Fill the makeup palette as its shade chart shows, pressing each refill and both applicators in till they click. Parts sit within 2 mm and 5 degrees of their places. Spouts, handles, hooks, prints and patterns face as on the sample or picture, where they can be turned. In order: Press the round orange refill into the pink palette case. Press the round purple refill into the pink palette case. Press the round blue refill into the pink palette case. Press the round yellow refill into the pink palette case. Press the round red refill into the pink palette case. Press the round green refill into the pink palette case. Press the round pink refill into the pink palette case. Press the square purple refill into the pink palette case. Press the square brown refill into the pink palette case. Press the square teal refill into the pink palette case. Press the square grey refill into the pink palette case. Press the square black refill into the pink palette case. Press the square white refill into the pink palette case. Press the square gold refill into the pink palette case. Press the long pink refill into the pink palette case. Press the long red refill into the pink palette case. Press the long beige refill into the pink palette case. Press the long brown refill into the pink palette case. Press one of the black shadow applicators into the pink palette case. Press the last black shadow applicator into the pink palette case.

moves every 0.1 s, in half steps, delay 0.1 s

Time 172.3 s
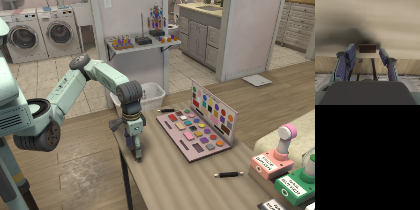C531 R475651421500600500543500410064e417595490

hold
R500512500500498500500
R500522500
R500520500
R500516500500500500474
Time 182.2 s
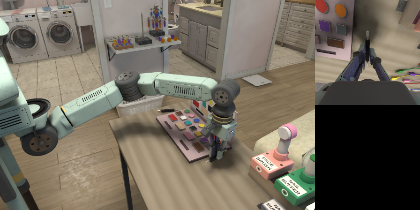C531 R550644404500600500559500420010e472596447

R473500529500462500500
R473500529500462500500
R473500529500462502500
R473500529500462502500e473486529
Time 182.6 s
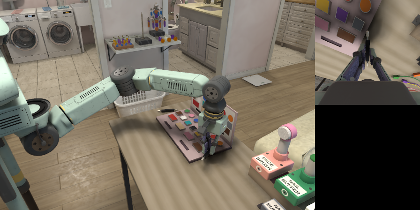C531 R544644410500600500579500439010e467595454

R473500529498464500500
R473498529500464500500
R471500529500462500500
R473500527500462500500
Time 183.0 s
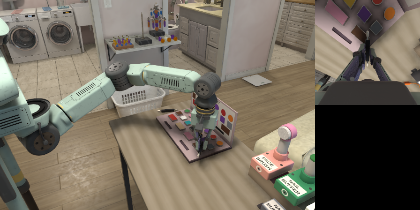C531 R538643416500600500593500463010e461592461

R473500527500462500500
R473500529500464502500
R473500529500464502500
R473500529500462500500
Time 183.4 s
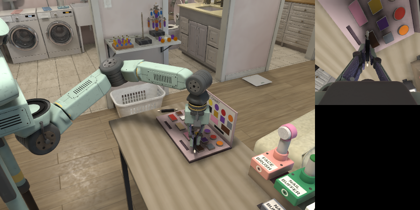C531 R533644422500600500599500489010e455590467

R473500529500462500500
R475504525500464500500
R477510523500464502500
R481516519500466502500e483510519
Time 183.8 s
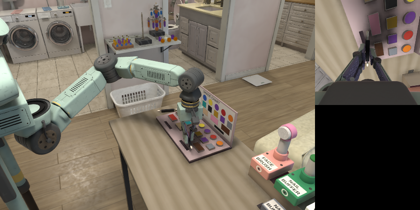C531 R528644427500600500599500514010e449588471

R487522515500468500500e489526520
R492524508500476500500e495524514
R494522506500484500500e494516510
R498512502500492500500
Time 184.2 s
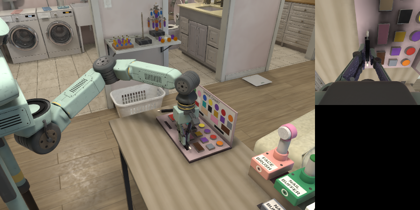C531 R525649430500600500593500537010e446592475

R500506500
hold
R500500500
hold
R500502500
R502508500
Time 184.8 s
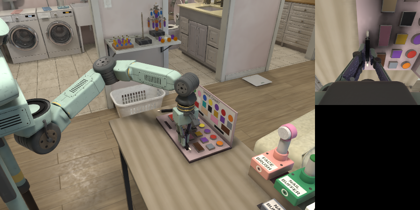C531 R524650431500600500592500539010e446593476

R502510500
R502510500
R500512500
R500514500
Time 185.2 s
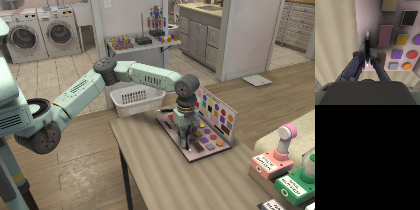C531 R525651430500600500592500539010e446593476

R500522502
R500526502
R502530502
R502536502
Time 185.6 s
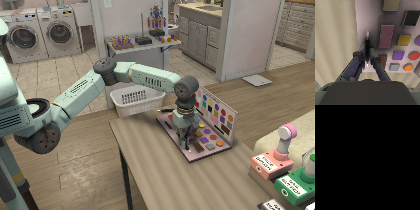C531 R524653430500600500592500539010e446594476

R502538502
hold
hold
R502520502
R502504502
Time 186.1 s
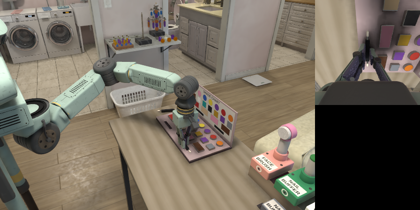C531 R524653430500600500592500539010e446594476

R502500502
R502500502500500500510
R502500502500500500506
hold
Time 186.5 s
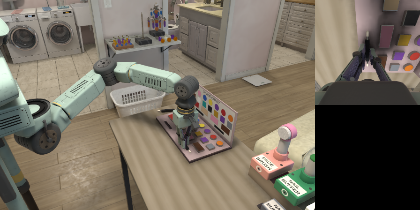C531 R524653430500600500592500539011e446594476

hold
R500496500
R500482500
R500466500500498500500
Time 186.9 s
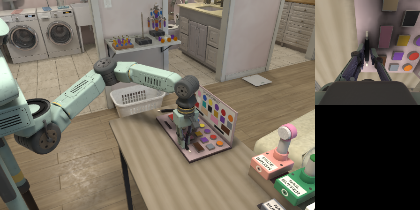C531 R525652431500600500592500539016e446594476

R496458510500490500500
R495460524500480500507
R490474544500470500500
R489488563500464500500
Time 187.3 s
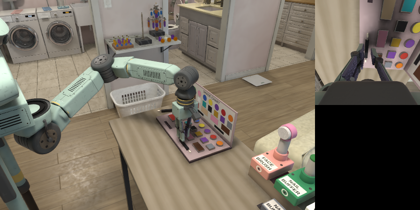C531 R524644434500600500588500548020e444590476

R485498577500460500500
R484500585500460500500
R482500589500460500500
R482500587500462500500
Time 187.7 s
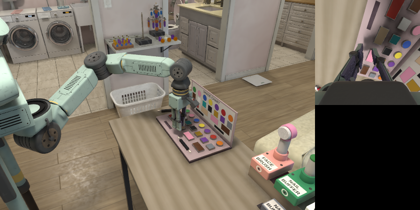C531 R521643450500600500571500571023e436589480

R482502591500460500500
R484502589500460500500
R484500589502460500500
R484500585502462502500
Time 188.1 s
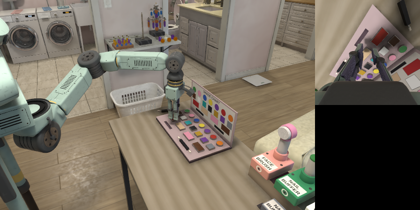C531 R517643469500600499547501588023e428589484

R482504589502462502500
R482510589500460500500
R484514583500460500500
R487516571500462500500
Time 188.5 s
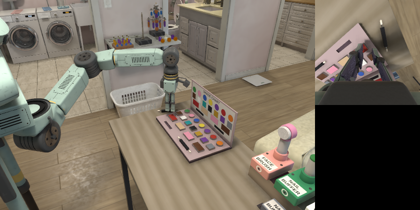C531 R513645488500600499520501598023e423589486

R488520559502464500500
R490522544502468500500
R495524528502476500500
R497522516500482500500
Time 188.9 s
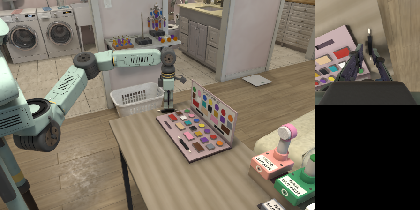C531 R511649499500600500495500600023e421591487

R498514508
R500504502
hold
hold
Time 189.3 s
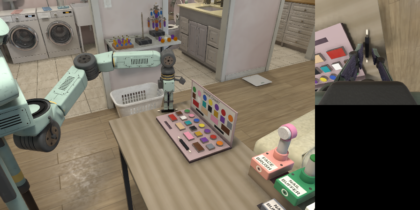C531 R511651501500600499489501599023e421593488

R498510500502502500500
R498520500502504500500
R498522500500504500500
R500516500498502500477
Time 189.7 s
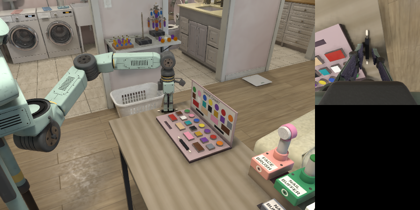C531 R510654501500600500491500600023e421593488

R500510500
hold
R500502500
hold
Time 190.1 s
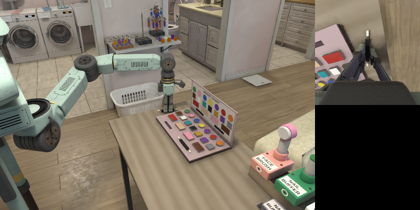C531 R510656501500600500492500600011e421595489

hold
hold
hold
R498502500
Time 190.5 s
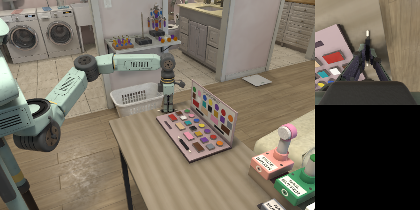C531 R510656501500600500492500600010e421595489

hold
hold
hold
R500484500
R500466498
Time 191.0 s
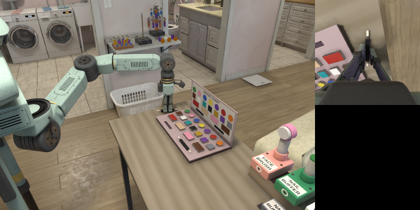C531 R510656501500600500492500600010e421595489

R500456494502510500500
R499458486500520500500
R501466478500528500500
R501472472500536500500
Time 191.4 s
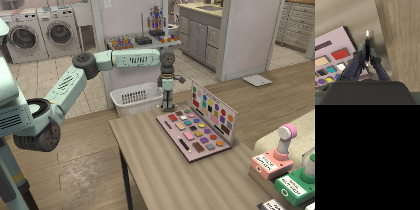C531 R510648499500600500499500600010e420591488

R498482464500540500500
R498494458500538500500
R500500456500538500500
R500500456498540500500
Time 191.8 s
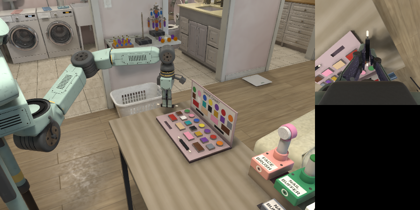C531 R510644492500600500525499597010e420589487

R500500456498538500500
R498500456498538500500
R498500456500538500500
R500500456500538500500
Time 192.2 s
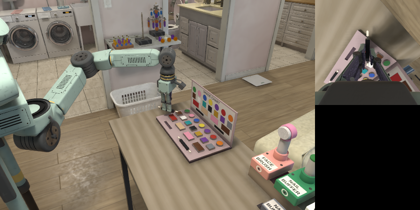C531 R510644483500600500551500586010e419590488

R500500456500540500500
R498502458500538500500
R498504460498538500500
R500508464498538502500
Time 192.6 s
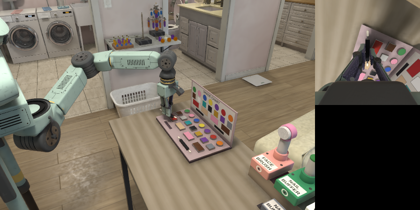C531 R510644473500600501574499568010e420590488

R501516472500536502500
R499522478500532500500
R499522484498524500500
R500522492500516500500
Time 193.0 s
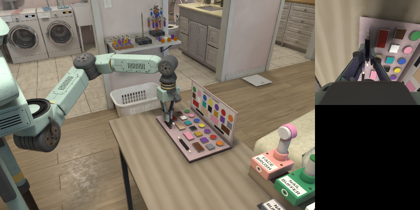C531 R509647467500600500589500546010e422593488

R500514496500508500500
hold
hold
hold
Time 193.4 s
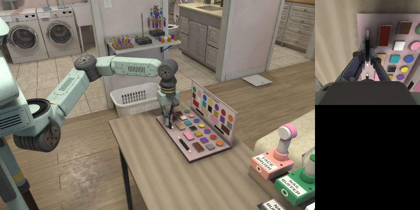C531 R509650466500600500592500539010e422595488

R502504500
R502508500
R500510500
R500510500
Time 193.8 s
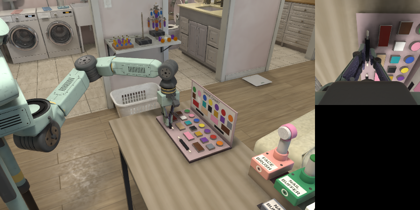C531 R510651466500600500592500539010e422595488

R500512500
R500516500
R500522500
R500530500
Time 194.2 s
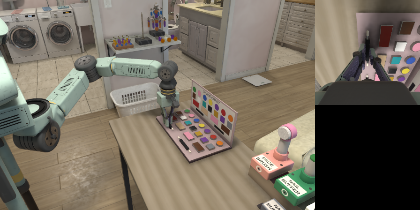C531 R509652466500600500592500539010e422596489

R502530502
R502538502
hold
hold
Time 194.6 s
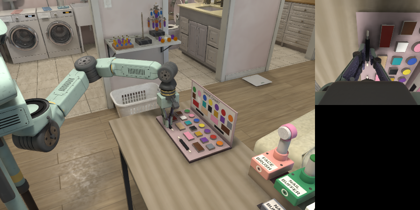C531 R509653466500600500592500539010e423596489

R502520502
R502504502
R502500502
R502500502500500498510
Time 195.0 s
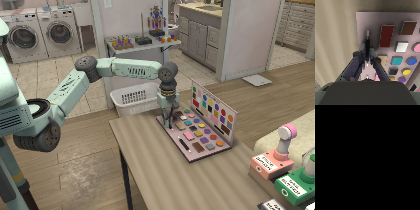C531 R509653466499600500592501539010e422596489

R502500502500500498506
hold
hold
R500496500
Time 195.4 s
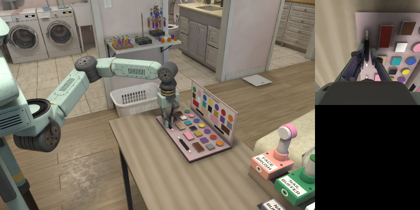C531 R510653466500600500592500539016e422596489

R500482500
R498466498
R492458496
R482464493500500502540
